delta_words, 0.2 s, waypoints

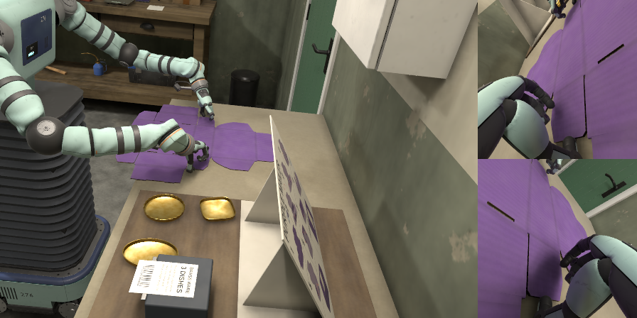R -54 654 997, 23 97 8, 51 -19 84, 30, tips 14 10 91, 13 68 92, 5 37 62. L -51 654 1322, 22 97 -9, -47 19 86, 29, tips 15 -10 91, 13 -68 92, 5 -37 63. Base. Camera 657, 5 53 85, 99 -10 0

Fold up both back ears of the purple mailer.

R left 2 down 3 away 3 tipaway 1 close 2t502501499i500500500m500499500 L left 2 down 2 near 3 tipaway 0 close 2t501498499i500500500m500500500
